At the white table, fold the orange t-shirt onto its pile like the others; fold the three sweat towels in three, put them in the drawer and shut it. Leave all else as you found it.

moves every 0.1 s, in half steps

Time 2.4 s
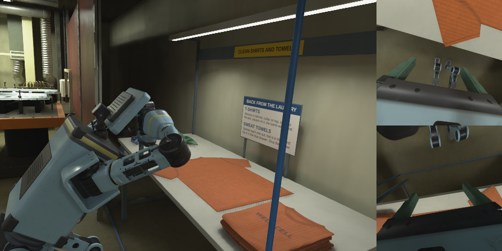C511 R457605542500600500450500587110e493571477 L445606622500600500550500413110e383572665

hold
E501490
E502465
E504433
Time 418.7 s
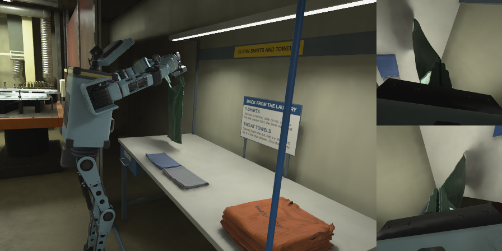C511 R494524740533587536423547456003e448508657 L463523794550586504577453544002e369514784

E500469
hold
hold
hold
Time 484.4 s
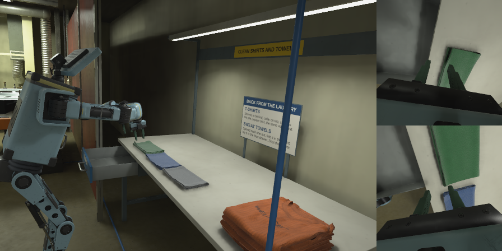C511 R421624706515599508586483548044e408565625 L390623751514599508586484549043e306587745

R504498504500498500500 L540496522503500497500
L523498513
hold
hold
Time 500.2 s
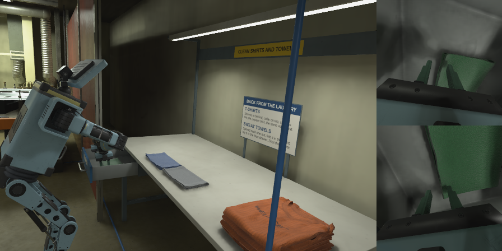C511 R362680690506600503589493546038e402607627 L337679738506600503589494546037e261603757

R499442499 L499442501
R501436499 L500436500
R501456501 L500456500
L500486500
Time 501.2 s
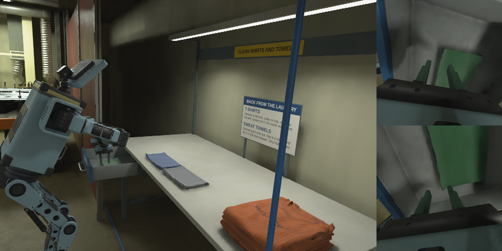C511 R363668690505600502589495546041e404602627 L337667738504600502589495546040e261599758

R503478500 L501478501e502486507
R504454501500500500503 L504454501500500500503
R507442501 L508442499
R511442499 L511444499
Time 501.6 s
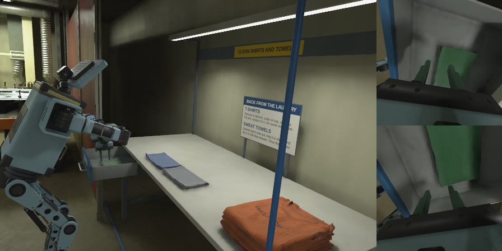C511 R363660690505600502589495546044e406598627 L338659738505600502589495546043e261595760

R517446499 L516448500
R523448499 L521448500
R532452494501500499500 L532452494501500499500
R543454488501500496500 L545454489501500496500
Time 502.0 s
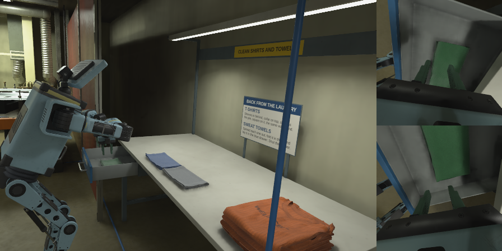C511 R368649689505600503589494546044e410592626 L343648738505600503589494546043e266593761

R557454481501500496500 L558456482501500496500
R569456476501500496500 L568456478504500496500
R578460470504500496500 L576460471504500496500
R580468467502500494500 L580468467501500496500
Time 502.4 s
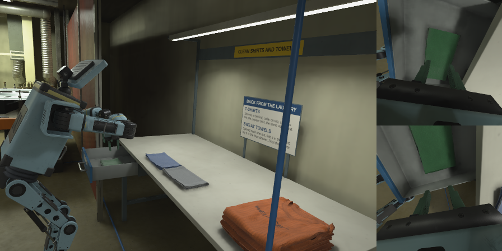C511 R382639684509600505588490546044e418586616 L357638733509600504588490546043e281594760

R579478466501500496500 L580478467501500496500
R579484466501500496500 L577486467504500496500e581498481
R577492464501500496500 L574492464504500496500e578496478
R574494462501500496500 L576492460501500496500
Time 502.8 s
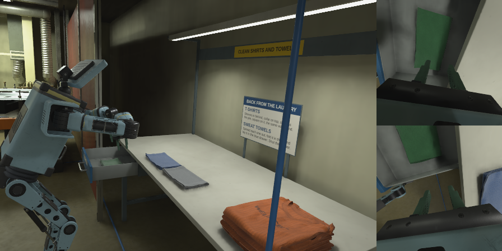C511 R397636677512599506588487545044e424582603 L371635726511599506588488546043e299594756

R573496457503500497500 L574496459501500496500
R575494457503500497500 L575496457502500494500
R575498457501500496500 L575498457
R574498459501500496500 L575496457501500496500
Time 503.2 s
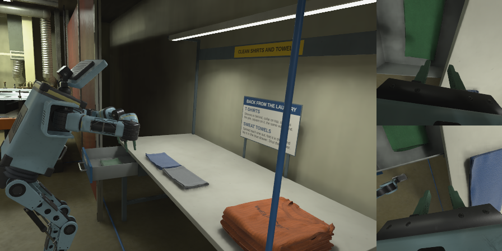C511 R415635667514599507588484545044e427581589 L389634716514599507588485545043e314594749

R573498460501500496500 L573498460501500496500
R573498460 L571498462501500496500
R570500466503500497500 L569500465503500497500
R568500469 L568500469503500497500
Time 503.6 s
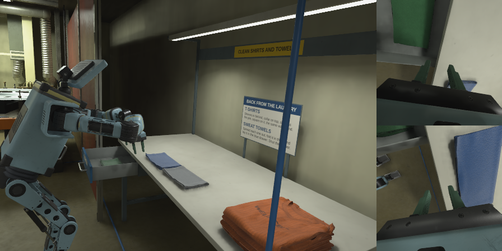C511 R430634658516598509587481545044e428580577 L405634707516598508587482545043e328592739

R565504472500500497500 L565502475501500496500
R562506475 L562504478
R558508480 L560508481
R556508483501500499500e499494483 L557508481501500499500
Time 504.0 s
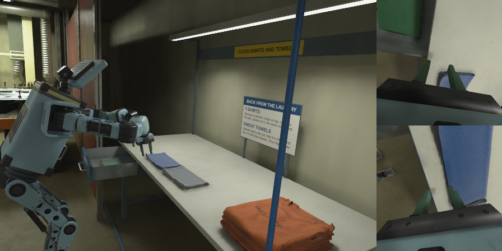C511 R444635653517598509587481545044e428579572 L418635702517598508587481545043e338590728

R550508483 L553508483
R545506486 L545506486
R526504491 L525504493501500499500
L510500498
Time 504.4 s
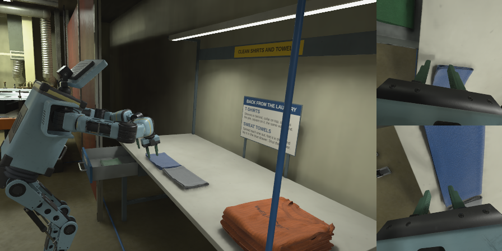C511 R453637650518598509587480545044e428579570 L427636699517598509587480545043e344588719

hold
hold
hold
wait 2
R499502501
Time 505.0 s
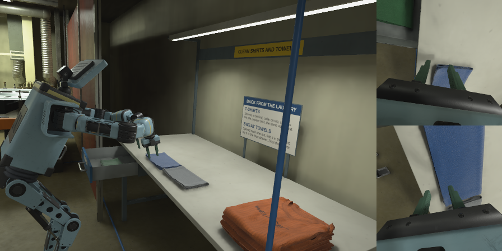C511 R453637650518598509587480545044e428579570 L427636699518598510587480545043e344588719

hold
hold
hold
B500498500
B499491500
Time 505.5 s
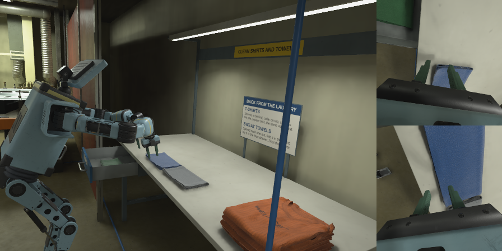C511 R452637650518598509587480545044e428579570 L427636699518598509587480545043e344588719

B498483500
B498476500
B498473500
B498473500
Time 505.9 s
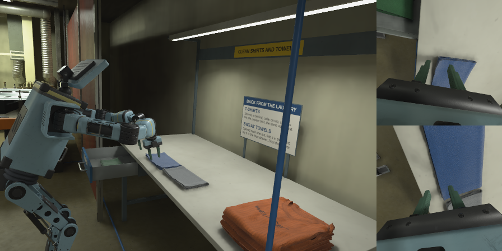C511 R457637642518598509587480545044e432579562 L432636691518598509587480545043e349588711

B498478500
B498486500
B499494500
R497498503 L497500503499500499500
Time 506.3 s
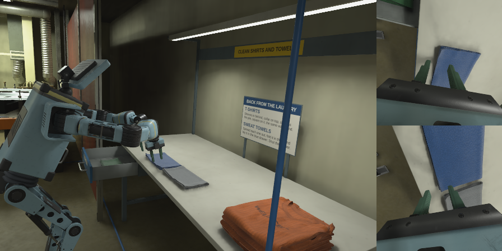C511 R461637635518598509587480545044e436579556 L435636684518598510587480545043e352588705

hold
hold
hold
R503502500 L501502499
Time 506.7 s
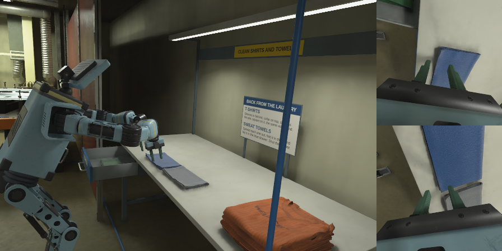C511 R460637636518598509587480545044e436579556 L435636685518598509587480545043e352588706

R509508505 L507510504
R518518510500498500500 L513520509500498500500
R520528510 L516528509
R518532510501498499500 L513534506500498500500
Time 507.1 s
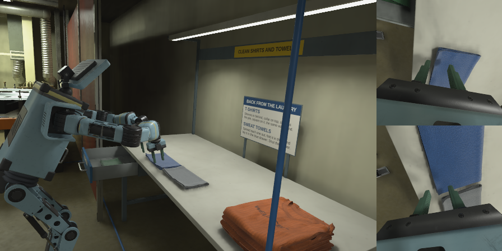C511 R464640637518598509587480546044e436581558 L437640686518598509586480546043e353588703

R510534506 L509538502
R504536504 L504538501
R501536501 L501534501501500499500
R500530500 L501528501
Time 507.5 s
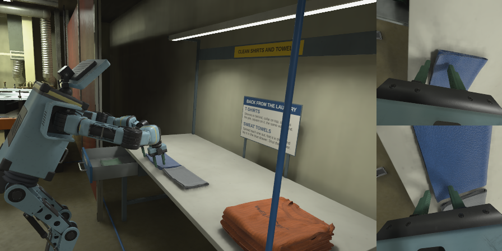C511 R465648638519598510586479546044e435584560 L439648687518598510586479547043e353591700

R500520500 L500518500
hold
R500500500
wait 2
R500502500 L500502500
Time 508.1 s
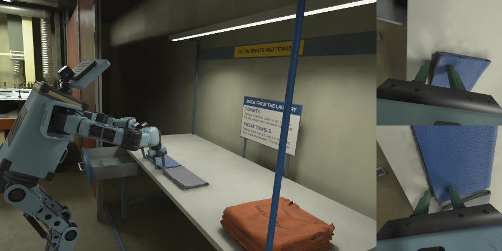C511 R465650638519598510586479546044e435585560 L439650687519598510586479547043e353592700

R500504500500500500495 L500504500500500500495
R501504501 L501504501
R503502503499500501494 L503502503500500500495
R504502501 L504500504
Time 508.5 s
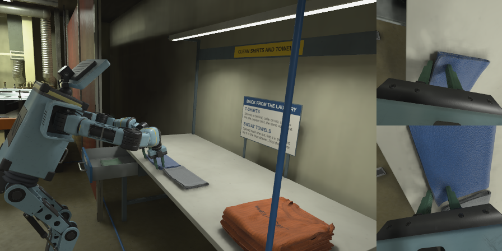C511 R465651639519598510586479546033e435585560 L439650687519598510586479547033e353592700

R504502501500500500494 L506500502499500501494
R506502502
R506502502500500500494 L504502501500500500494
L504502504
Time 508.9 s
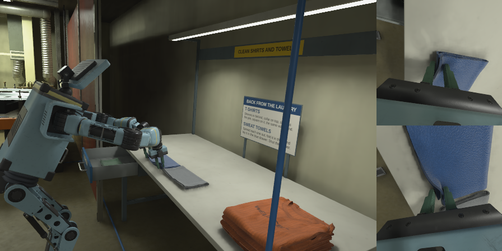C511 R466651639519598510586479546022e435585561 L440650687518598510586479547021e354592699

R503502503500500500494 L504502504501500501495
R506502502 L506502502
R506502502499500501494 L504502501500500500493
R506502502 L504502504
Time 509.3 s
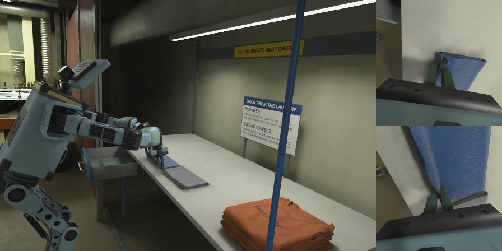C511 R467650640518598510586479547012e435585562 L441650688518598510586479547012e355591697

R506502502500500500496 L504502504500500500496
L504502504
R504504501500500500495 L504502504
R506504502500500500495 L504502504
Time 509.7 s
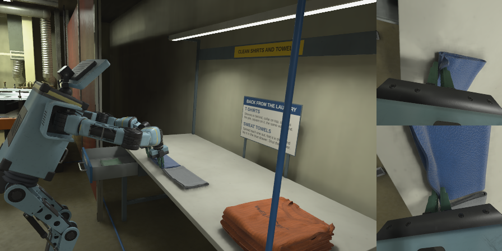C511 R468650640518598510586479547008e435585562 L441650688518598510586479547008e355591696

R506502502
L503504503
hold
L501502501
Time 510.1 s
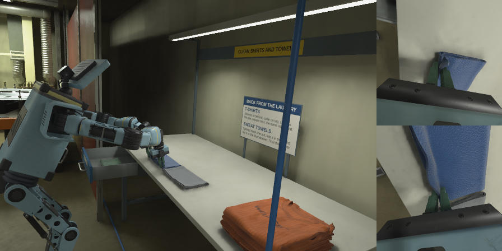C511 R468650640519598510586479547008e435585563 L442650688518598510586479547008e356590696

hold
hold
R503488500 L501488501
R503472500 L501472501
R500458500 L501458501
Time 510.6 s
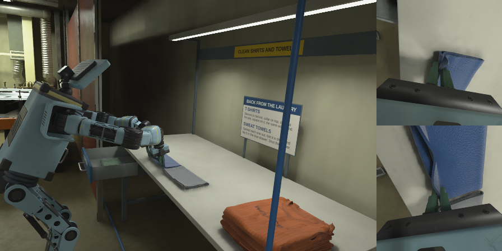C511 R469647640518598510586479547007e435584562 L442647689518598510586479547008e356589697

R499452499499500501500 L501452501
R500450500 L500448500499500501500
R500452500499500501500 L500450500
R500456500499500501500 L500456500500500503500
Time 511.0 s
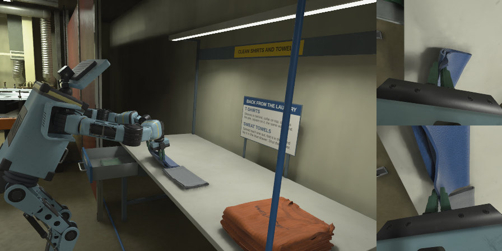C511 R468637640518598509586480547007e436580562 L442636689518598509586480547008e356584698

R501464499 L500464500
R500478500 L500478500499500501500
hold
hold
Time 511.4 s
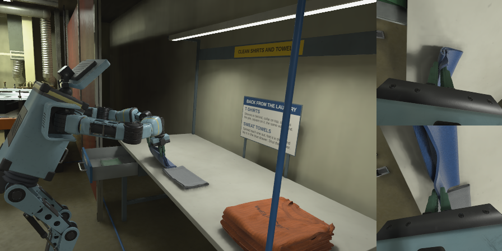C511 R468632640517598509586481547007e436577562 L442631689517598509586481547007e357581698

hold
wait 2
L499502499
L497502500
hold
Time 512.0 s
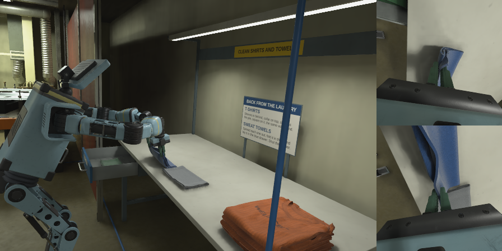C511 R468632640517598509586481547007e436578562 L442631689517598509586481547007e357581698

hold
hold
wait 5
R500482500499500501500 L500482500
R499466499 L500466500499500501500
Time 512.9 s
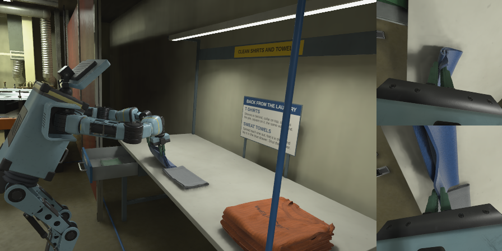C511 R468630640517598509586481547007e436577562 L442629689516598509586481547007e357581699

R497458500499500504500 L497456500499500504500
R497460500 L496460502
R497462503497500503500 L496462504497500503500
R492464506497500503500 L493466507497500503500
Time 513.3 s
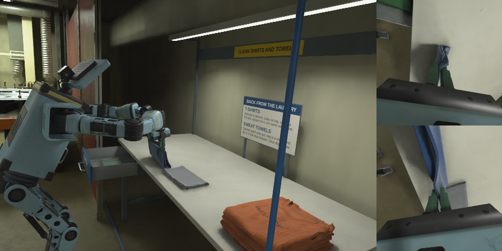C511 R468621641514599508587484547007e437573563 L441620689514599507587485547007e357576698

R484468512496500504500 L485468514499500504500
R476470521496500504500 L474470523499500504500
R466472532498500506500e499480528 L465472533498500506500
R458478538498500506500 L458478538
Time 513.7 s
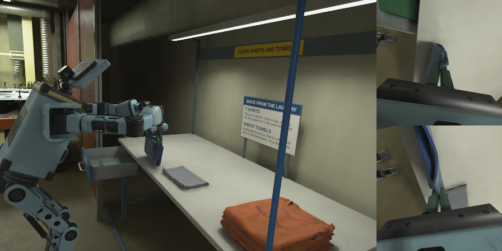C511 R462615646510599506587488547007e437570568 L435614695510599506588488547007e355573704

R458486538 L458486538499500504500
R458494538497500503500 L458496538e473516546
R461498538 L461498538497500503500
R460500539 L460500539
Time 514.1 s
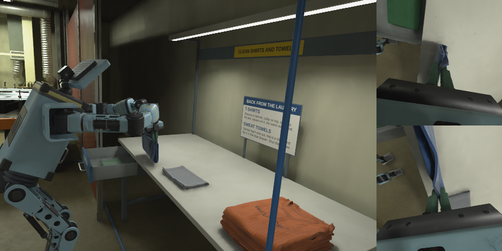C511 R453614655509599504588490547007e436569576 L427613703509599505588490547007e349576715

R457498539 L457500542
R456498541500500503500 L456500541500500503500
R457498542 L457498542
R456500544499500501500 L456498544499500501500
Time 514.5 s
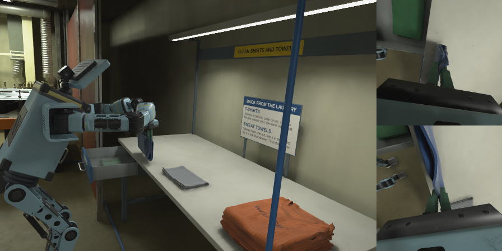C511 R444613664508600505588491547007e435569584 L418613712508600505588491547007e341578724

R453500544499500501500 L453500544499500501500
R453500544499500501500 L452500545e454492542
R453500544 L452500545500500503500e454488540
R453498544499500501500 L452498545
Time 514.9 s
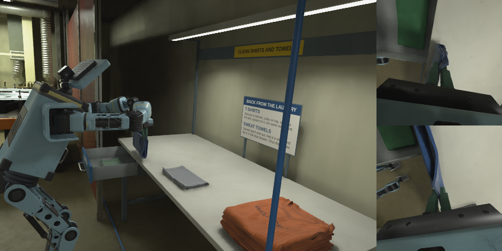C511 R434613674507600504588492547007e432568594 L408613722507600504588492547007e331577733

R452500545 L453502544497500503500
R452500545 L453500544
R452500545500500503500 L452500545
R450500544 L449500546
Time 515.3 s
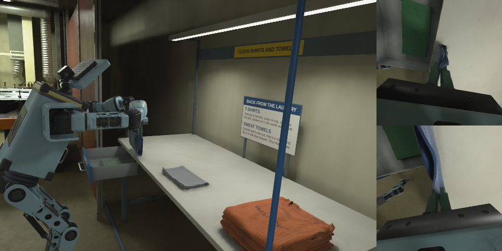C511 R424613683506600503588493547007e427568605 L398613732506600503588493547007e321578740

R450502544 L449502546500500503500
R449504546499500501500 L448504547
R446506546 L448506547
R446508546 L448508547499500501500
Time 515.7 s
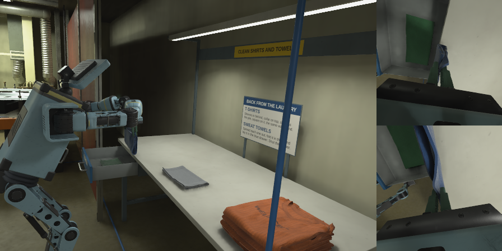C511 R412614693505600503588494547007e420568615 L386614742506600503588494547007e309579745

R450510541 L452510543
R454512540 L454510540
R458512535499502501500 L458512535500502503500
R462514531 L464514532
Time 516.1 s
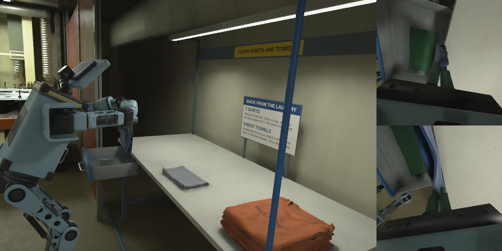C511 R403617702505600502588495546007e412569624 L377616750504600503589495546007e299579748

R467520525 L470518527
R473526521 L474524523
R477536520 L477536517
R481546515 L480548514
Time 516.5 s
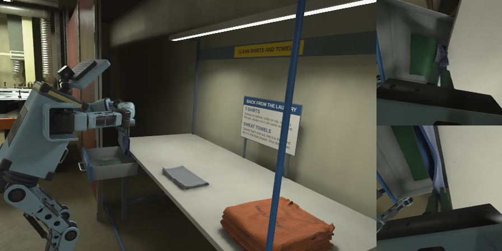C511 R398622706505600502589495546007e407571629 L372621755504600503589495546007e293581749

R485552511 L485552511
R492552506 L491552508
R496548502 L496548502
R499544499 L497544500
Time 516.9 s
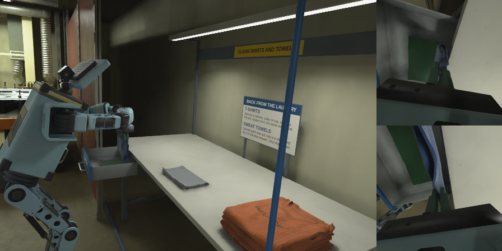C511 R396634708505600502588495546007e404577631 L370634756504600503589495546007e290585749

R499542499 L499542499
R499540501 L500540500
R500538500 L500538500
R500534500 L500534500
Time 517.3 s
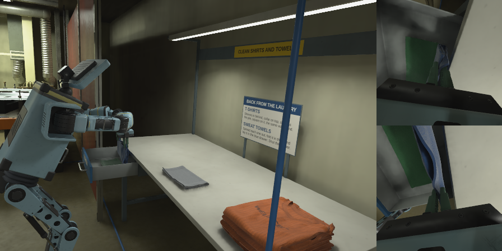C511 R395643708505600502588495546007e403581631 L370642756504600503588495546007e290589748

R500520500 L500520500
R500506500 L500506500
hold
hold
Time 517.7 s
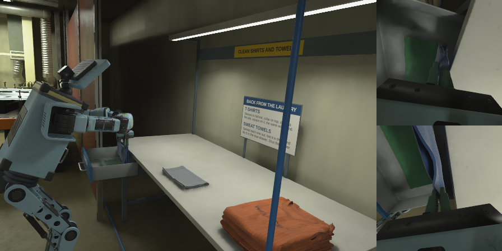C511 R396645708505600502588494546007e403583631 L370644756504600503588495546007e290590748

hold
hold
hold
hold
